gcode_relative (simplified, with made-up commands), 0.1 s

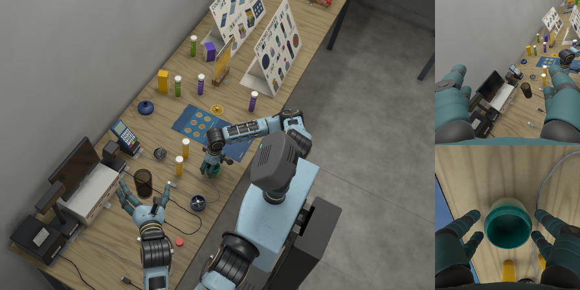R 369 -268 41, 0 0 -100, 6 100 0, 75, tips 19 -46 131, 19 46 131, -19 45 131, -19 -46 131. L 379 190 575, 65 -71 -29, -76 -55 -35, 112, tips 19 66 131, 19 -66 131, -19 -66 131, -19 66 131. Base. Camera -11 645 1737, 20 -51 -84, -88 -48 7

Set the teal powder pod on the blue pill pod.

T1 G91 G1 X0.0 Y0.0 Z0.0 A0.0 B0.0 C0.0 S73.1
T1 M100 (thumb) 0.0 2.1 0.0
T1 M100 (index) 0.0 -2.7 -0.6
T1 M100 (middle) 0.0 -2.7 0.0
T1 M100 (ring) 0.0 2.2 -0.6
